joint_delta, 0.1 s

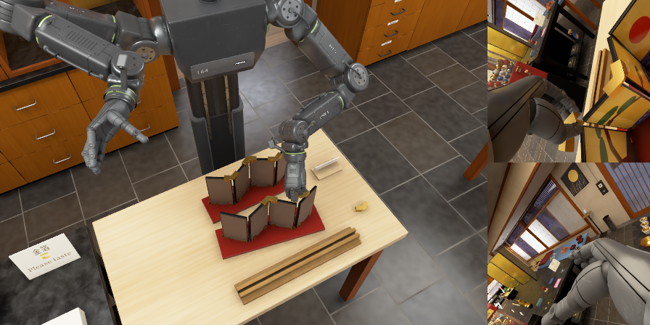R joints -10 127 23 134 -145 70 15, 530 -299 1468, 96 26 -12, 26 -96 -6, 81, tips 13 -10 103, 18 89 104, 3 90 105, -11 90 102, -24 88 86. L joints 30 41 -60 118 13 -68 31, 463 111 1001, 17 20 -97, -84 54 -4, 11, tips 12 -25 104, 21 -48 106, 6 -49 105, -9 -36 47, -18 -35 42. Torso joints 914. Base. Camera 1019 -194 2011, -58 15 -80, 30 95 -4

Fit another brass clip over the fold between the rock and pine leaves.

R501499500501500500500500 L505478497482489495501489t504478492i497511496m499510495r500500500l500500500
